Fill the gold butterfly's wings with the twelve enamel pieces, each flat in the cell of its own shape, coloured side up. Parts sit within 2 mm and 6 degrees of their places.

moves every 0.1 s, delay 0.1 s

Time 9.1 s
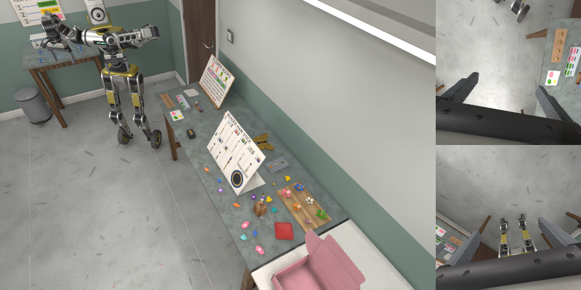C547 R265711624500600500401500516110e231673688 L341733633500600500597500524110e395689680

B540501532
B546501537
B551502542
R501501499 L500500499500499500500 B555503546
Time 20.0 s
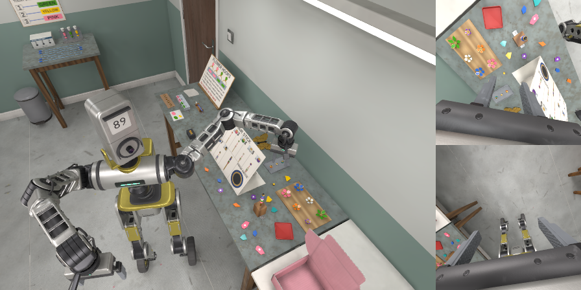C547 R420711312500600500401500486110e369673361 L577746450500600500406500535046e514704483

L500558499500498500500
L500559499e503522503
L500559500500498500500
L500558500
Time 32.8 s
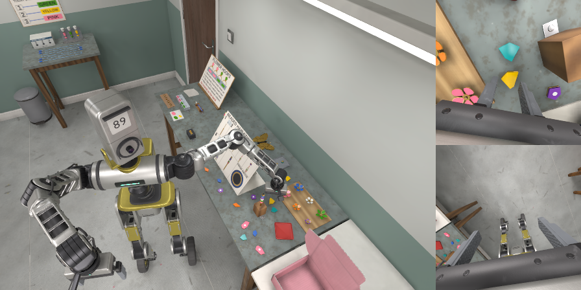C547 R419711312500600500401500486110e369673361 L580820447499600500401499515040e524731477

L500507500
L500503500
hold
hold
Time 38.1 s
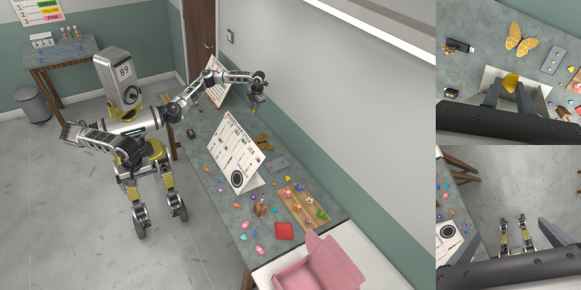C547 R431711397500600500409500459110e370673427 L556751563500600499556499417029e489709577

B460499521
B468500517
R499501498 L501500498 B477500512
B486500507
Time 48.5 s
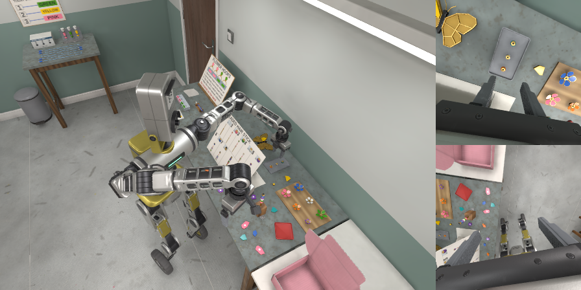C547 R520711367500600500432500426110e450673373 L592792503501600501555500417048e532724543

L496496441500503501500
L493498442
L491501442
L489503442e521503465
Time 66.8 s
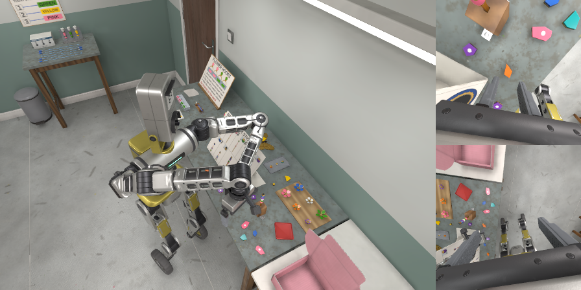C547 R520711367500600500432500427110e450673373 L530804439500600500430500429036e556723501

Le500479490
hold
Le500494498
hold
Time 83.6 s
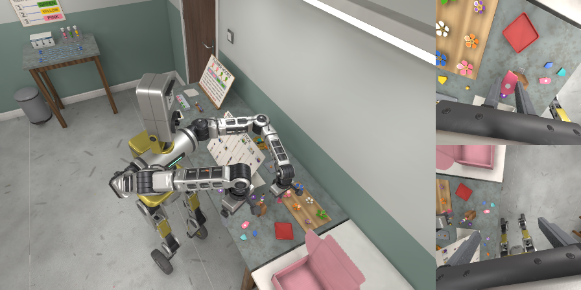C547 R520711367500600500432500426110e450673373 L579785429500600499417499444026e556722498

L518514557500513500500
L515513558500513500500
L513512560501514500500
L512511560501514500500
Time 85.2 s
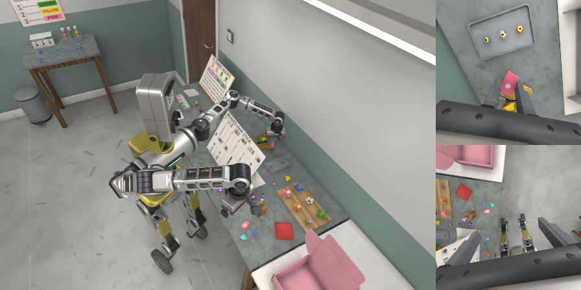C547 R520711367500600500432500426110e450673373 L589801538499600499400500506026e522726552

L497513560
L497517557e504507496
L498522546
L498525535
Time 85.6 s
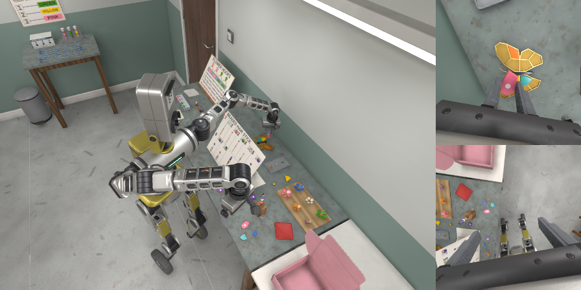C547 R520711367500600500432500426110e450673373 L587807564499600499400499506026e521727552

L499522523e523500483
L501516512
L501512506
L501512503
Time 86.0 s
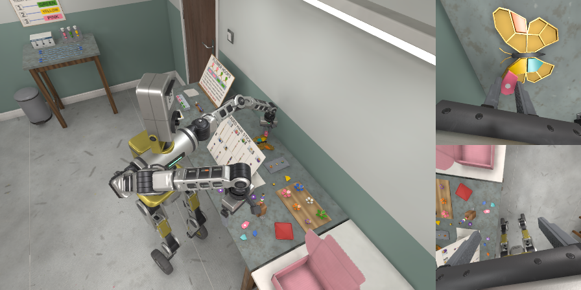C547 R520711367500600500432500426110e450673373 L586816575499600499400499506026e530728545

L500509502500500500500
hold
L500500499
hold
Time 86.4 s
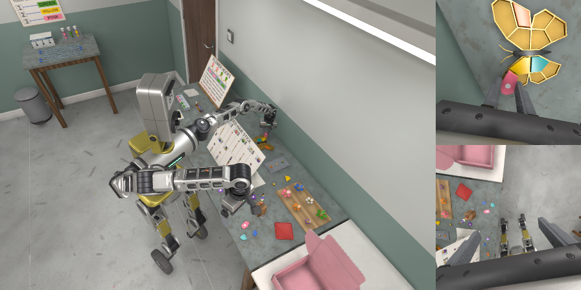C547 R520711367500600500432500426110e450673373 L587820576500600500400500506026e535729540

hold
L499502500
L499505501
L500506501
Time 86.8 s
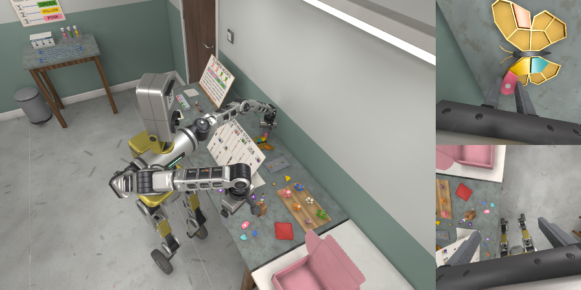C547 R520711367500600500432500426110e450673373 L586820576500600499400500506026e535729540

L501506501
L501504501
L500505501
hold
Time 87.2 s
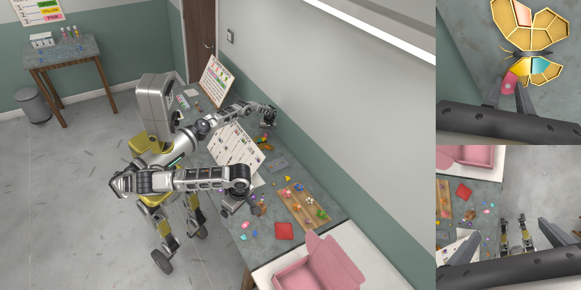C547 R520711366500600500432500426110e450673373 L586822576499600499400499506026e538732538

hold
L501503501
L501501502
L501500502
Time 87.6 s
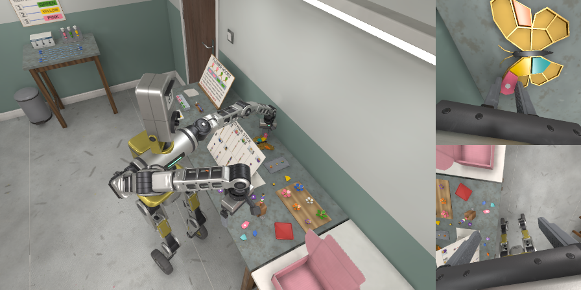C547 R520711367500600500432500426110e450673373 L586822576499600499400499506026e538732537

L500500502
L500501501
L500504500
Le498503501
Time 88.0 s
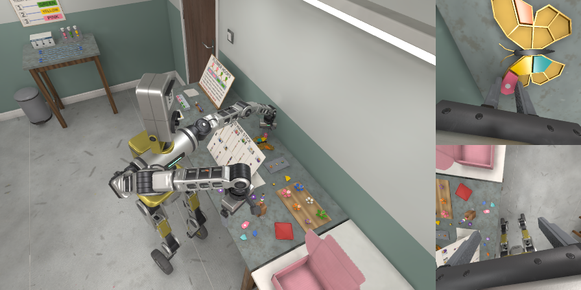C547 R520711367500600500432500426110e450673373 L587822577499600499400499506026e538733537

hold
hold
hold
L500502500500500500510
L500502500500500500505
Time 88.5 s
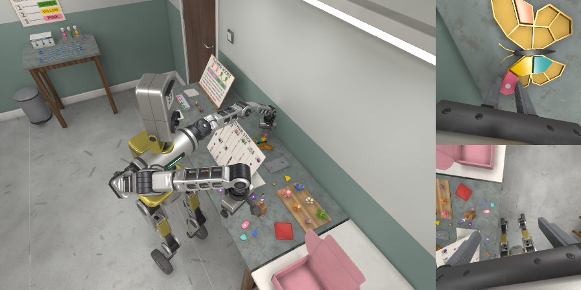C547 R520711367500600500432500426110e450673373 L587823577500600500400500506026e537734538

hold
hold
hold
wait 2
L500488499500501500500
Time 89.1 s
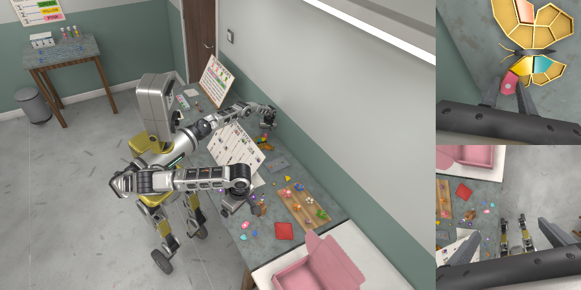C547 R520711367500600500432500426110e450673373 L587823577500600500400500506031e537734538

L500476497499502500500
L500471492499503500500e478479524
Re499499499 L502469486500505500500e478481520
L505467482501507500500
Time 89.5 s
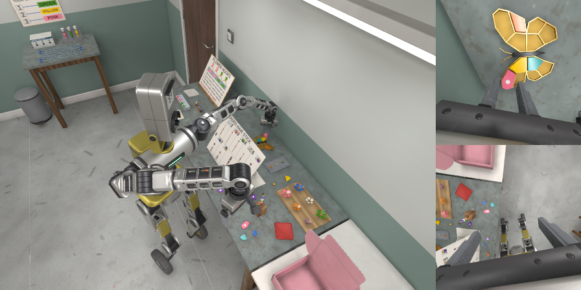C547 R520711367500600500432500426110e450673373 L587813574500600498400500510031e531727544

L507471470501508500500
L511479453500510500530
L513489444500511500500
L513497440500512500500
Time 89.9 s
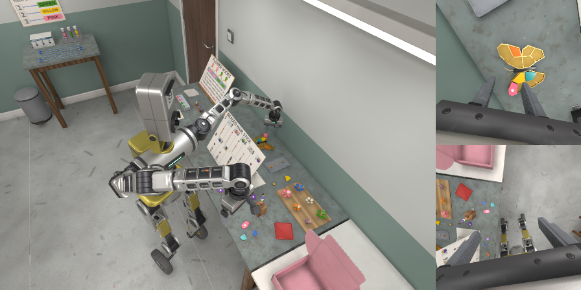C547 R520711367500600500432500426110e450673373 L592801555500600500403500525061e525720549

L513501439500513500500
L513503440500513500500
L513503440500513500500
L514503439499514500500
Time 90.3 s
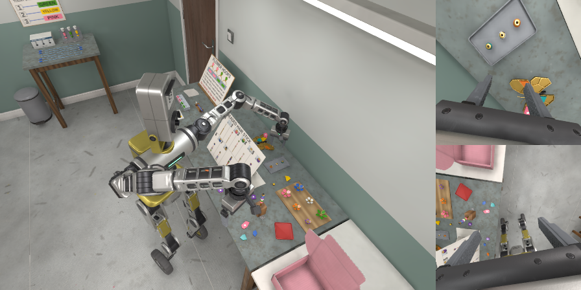C547 R520711367500600500432500426110e450673373 L598802531500600500409500542061e530722546

L514503439499515500500
L513503440500515500500
L513503440500515500500
L514502440500515500500
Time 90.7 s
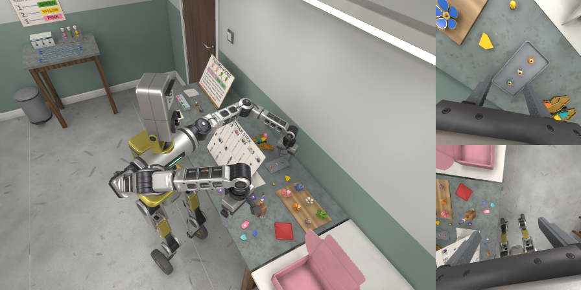C547 R520711367500600500432500426110e450673373 L604803504500600500421500561061e540728536

L513503440500516500500
L511503440500516500500e519508459
L507502439500516500500
L502500439500516499500
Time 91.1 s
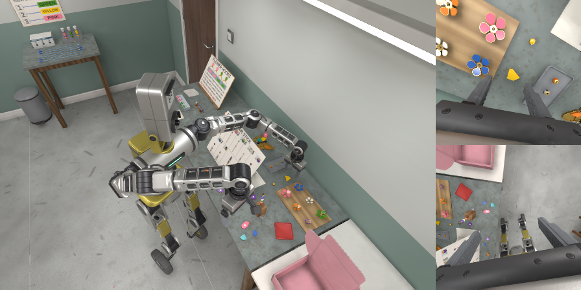C547 R520711367500600500432500426110e450673373 L610804478499600500438500578061e550733519

L494500440500516499500
L487499441499516500500
L479498443499516500500
L473497445500516500500
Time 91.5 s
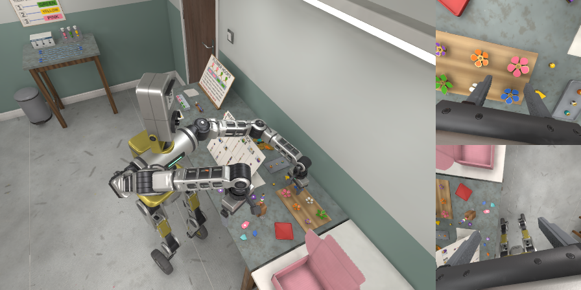C547 R520711367500600500432500426110e450673373 L606804451500600500459500591061e555736502

L468496448500516500500
L465495449500515500500
L464495450500515500500
L464496450500515500500
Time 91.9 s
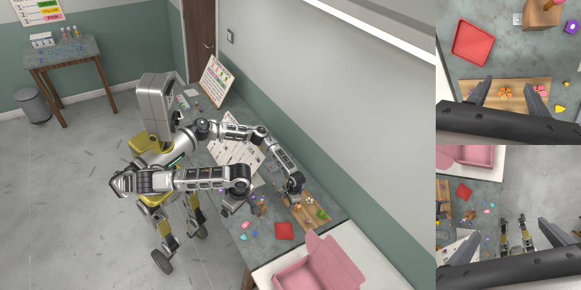C547 R520711367500600500432500426110e450673373 L590802424500600500486500599061e556737487

L464496451500515500500
L464495451499514500500
L462496452499514500500e494497462
L460497454500513500500
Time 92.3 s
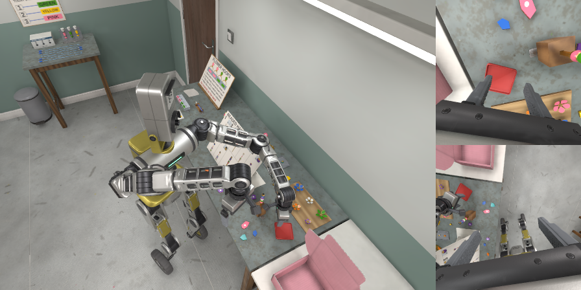C547 R520711367500600500432500426110e450673373 L576800405500600500505500600061e555737476

L455498467500512500500
L448502484500512500500
L451507509500512500500
L458512531500511501500
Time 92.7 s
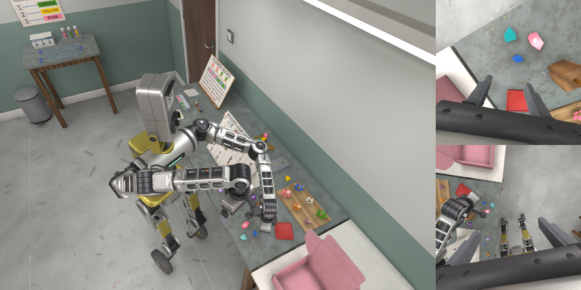C547 R520711367500600500432500426110e451673373 L555800393501600500525500597061e552737464

L467520539500510501500
L476528534500508500500
L485530522500506501500
L493528510500504501500
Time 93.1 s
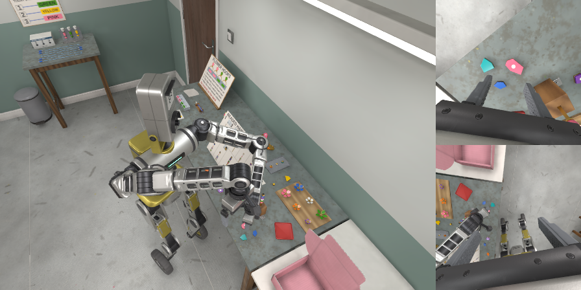C547 R520711367500600500432500426110e451673373 L542810407501600500538500593061e554740476

L498519504
hold
L500501500500500500500
hold
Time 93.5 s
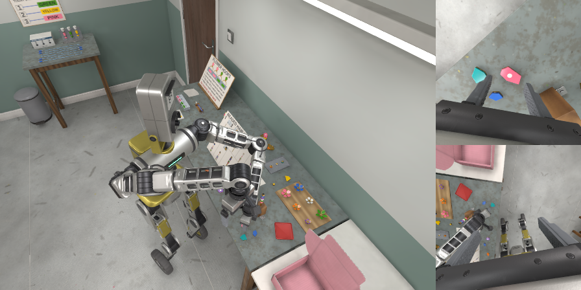C547 R520711367500600500432500426110e450673373 L541816409500600500540500592061e554744478

hold
Le502490497
Le504479494
Le503476490
Le502475489
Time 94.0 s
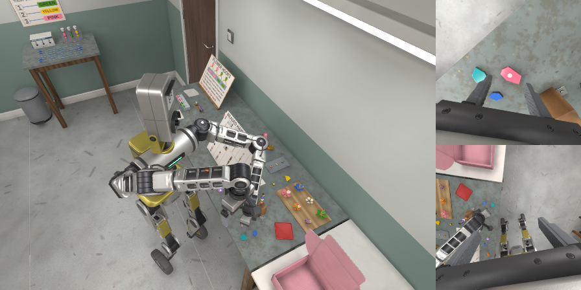C547 R520711367500600500432500426110e450673373 L541816409500600499540501592061e555740477

Le501473488
Le500473489
Le498474486
Re499499499 Le496474485
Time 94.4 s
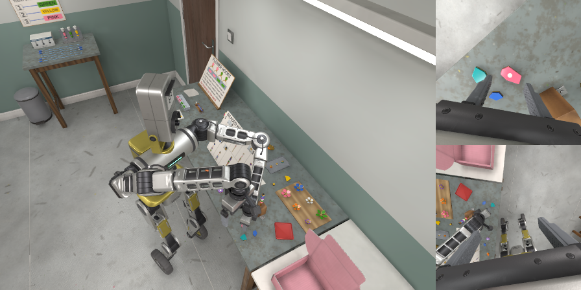C547 R520711367500600500432500426110e450673373 L541816409500600499540501592061e555728472

Le494474483
Le493475484
L501499500e492479484
Le494486489
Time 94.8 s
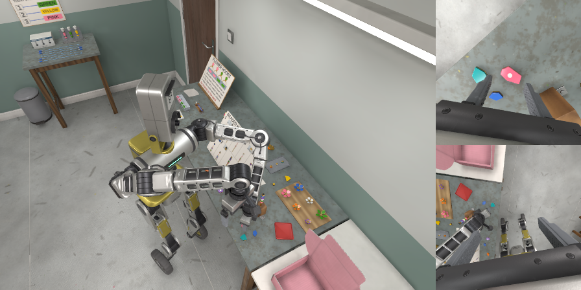C547 R520711367500600500432500426110e450673373 L541817409500600499540500592061e553717465

hold
hold
L499508502e503510504
L498515504500500500493e504518504
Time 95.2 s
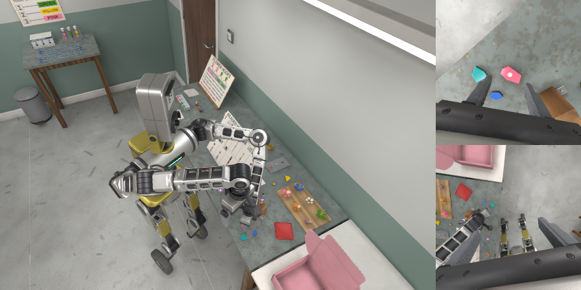C547 R520711367500600500432500426110e450673373 L541816409500600500540500591061e551713462

L499516503e503517503
L500513501e502516502
L500508500e502513503
Le501506502
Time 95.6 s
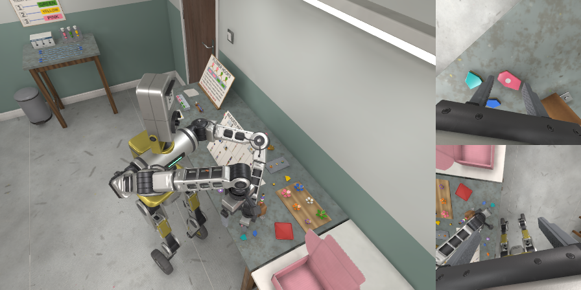C547 R520711367500600500432500426110e450673373 L540823410500600500540500591054e553720463

L500501500
L500500500500500500486
hold
hold
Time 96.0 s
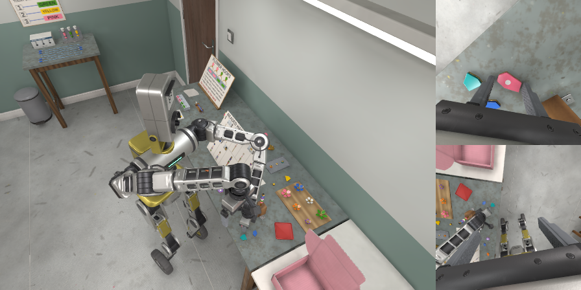C547 R520711367500600500432500426110e451673373 L541823410500600500540500592044e553722464

hold
L500500500500500500495
hold
hold
L500500500500500500518
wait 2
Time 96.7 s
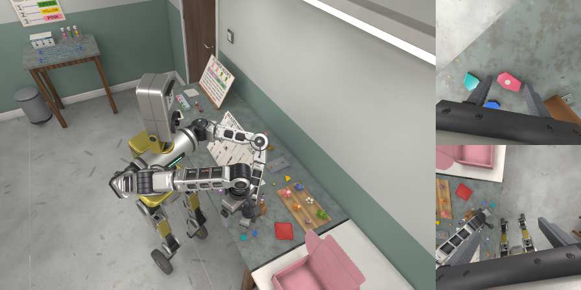C547 R520711367500600500432500426110e451673373 L541823410500600500540500592062e553722464

hold
L500497500
L500491500e502501505
L500487500e503501509
L500486500e504502512
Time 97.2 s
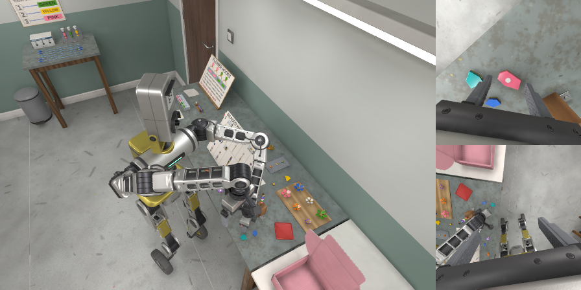C547 R520711367500600500432500426110e450673373 L541821410500600500540500592062e553722465

L500488500e503503509
Le501501503
hold
hold
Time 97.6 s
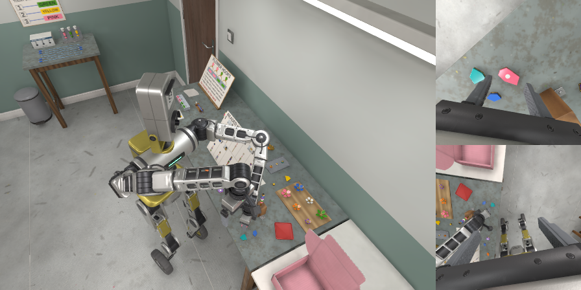C547 R520711367500600500432500426110e450673373 L541817410500600500540500592062e555722469

L500500500
L500503500
L500509499
L500513499500499500493
L501513500
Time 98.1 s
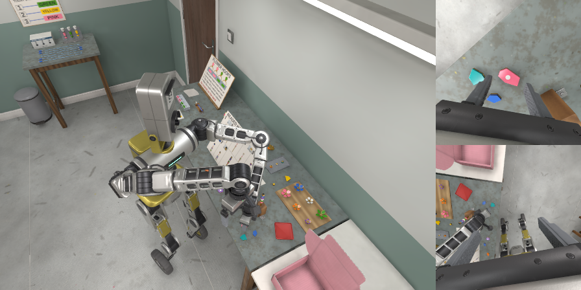C547 R520711367500600500432500426110e450673373 L541819410500600500540500592062e554724468

L500510501500500500500
L500505500
L500502500
L500501500
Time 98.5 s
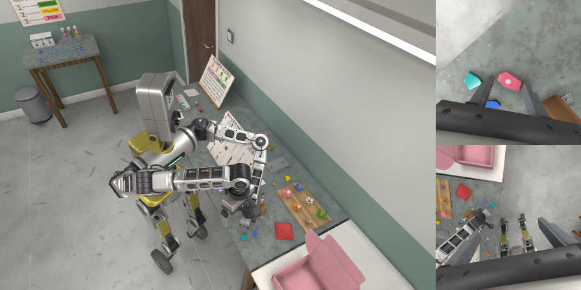C547 R520711367500600500432500426110e450673373 L541823410500600500540500592055e554726467

L500500500500500500486
L500500500
L500500500500500500495
hold
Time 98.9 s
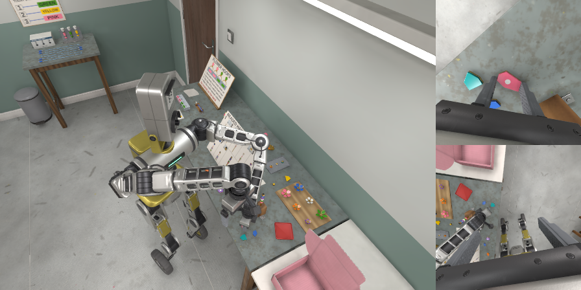C547 R520711367500600500432500426110e450673373 L541823410500600500540500592044e554726467

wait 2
L500486500500499500500
L500469500500498500500
L500454500500496500500
L500445500500495500500e501468514
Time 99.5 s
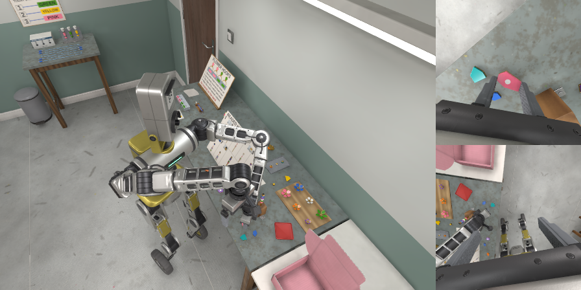C547 R520711367500600500432500426110e450673373 L541814410500600499538500593044e555723469

L500441500500494500500e499467514
L501439501501493501500e498469516
L505439504501492501500e497472517
L510441507500491500500e496473521
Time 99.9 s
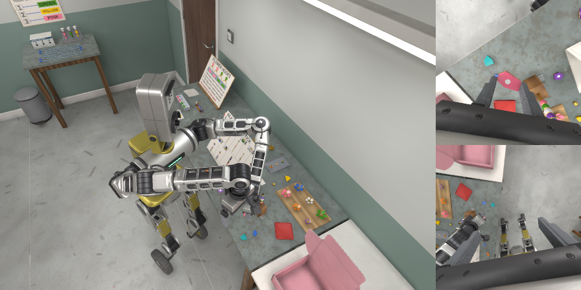C547 R520711367500600500432500426110e451673373 L541788410500600499528501596044e554709476

L517445512500491500500
L525449517500491500500
L533456523500491500500
L538464529501490500500
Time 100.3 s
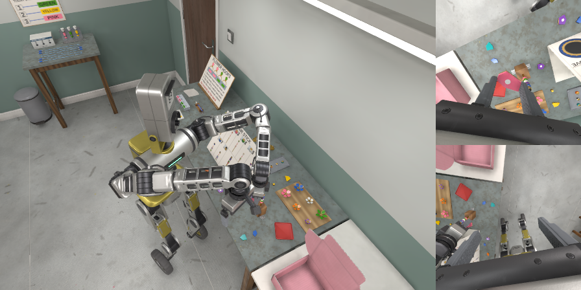C547 R520711367500600500432500426110e450673373 L550764417500600499515501599044e553699487

L539472535501490500500
L537478541500490500500e496502536
L532486548500490500500e494505541
L527492553500489500500e492511543
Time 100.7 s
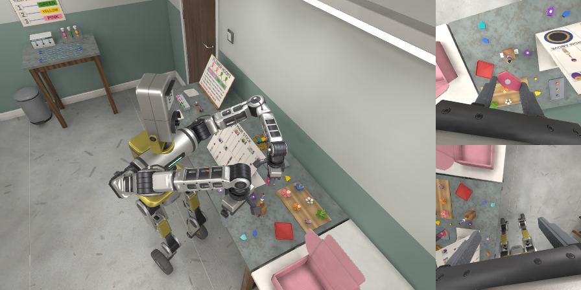C547 R520711367500600500432500426110e450673373 L566752434500600499499501600044e551699502

L521499557501489500500
L517503559501489499500
L513506559501489499500
L512508559501489500500
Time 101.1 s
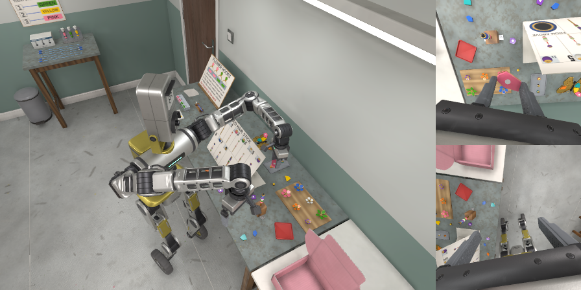C547 R520711367500600500432500426110e451673373 L575752463500600499480501598044e544710527

L512509559501489500500
L512509560501489500500
L511508560500489500500
L511508560500489500500
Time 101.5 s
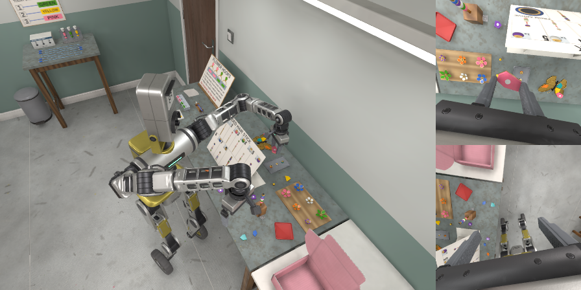C547 R520711367500600500432500426110e450673373 L579755486500600499466501594044e537721538

L512509560501489500500
L513509560501489499500
L512508560501490499500e480508515
L512509560501490500500e482497514
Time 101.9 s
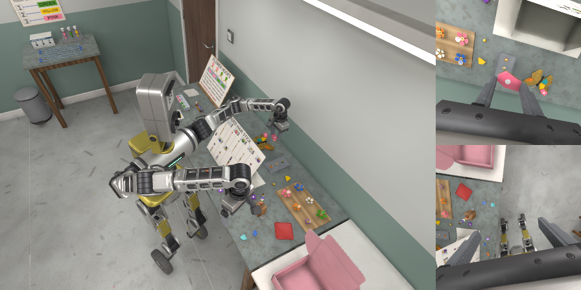C547 R520711367500600500432500426110e450673373 L584759512500600498451502587044e528733546

L512514558502490500500e484493512
L512521555501490499500e485491511
L511532547501490499500e486492509
L509543537501491499500e492498505
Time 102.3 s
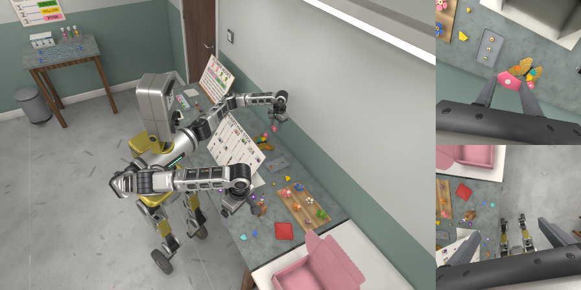C547 R520711367500600500432500426110e450673373 L588767538500600499438501578044e520731552

L506553523501492499500e494503503
L504559511501492499500e497503501
L503561505501492499500e503503498
L503559503500492500500e510502494
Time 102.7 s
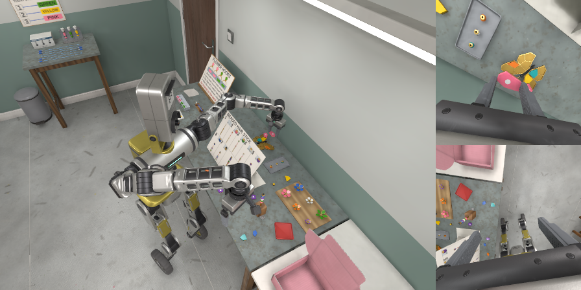C547 R520711367500600500432500426110e450673373 L590791547500600500428500570044e518731553

L505554503499494500500e516501490
L505548505500495499500e520497488
L505537506500496499500e521493486
L504527506e520493485
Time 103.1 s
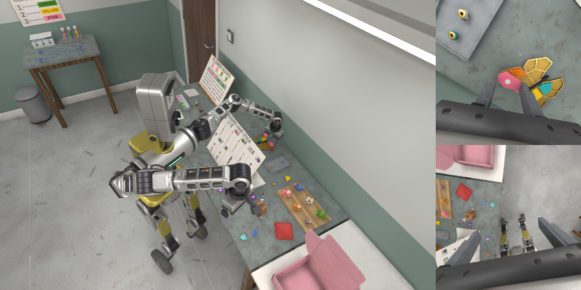C547 R520711367500600500432500426110e450673373 L592816549500600499422500562044e527730548

L503514503500499499500
L501504501
hold
hold
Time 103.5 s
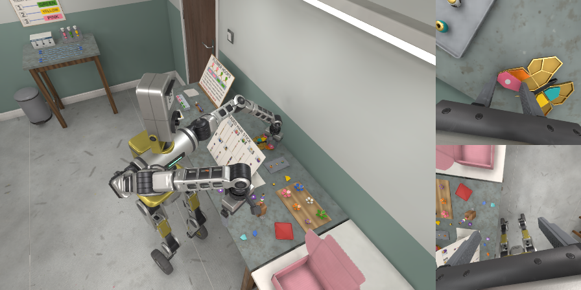C547 R520711367500600500432500426110e450673373 L593820550501600499421501561044e530729545

L501501502
L502502503
L502503502
L501503501
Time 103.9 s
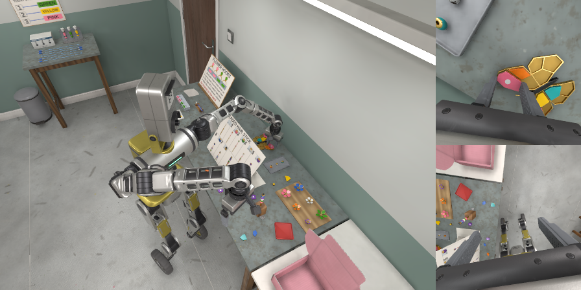C547 R520711367500600500432500426110e450673373 L593821551501600499421501561044e531729545

L500504501
L500504501
L501503500
L500503500
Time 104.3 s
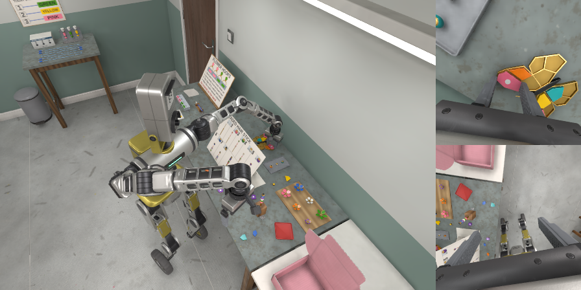C547 R520711367500600500432500426110e450673373 L593822551501600499421501561044e532728543

hold
hold
hold
L500501500500500500510
L500501500500500500506
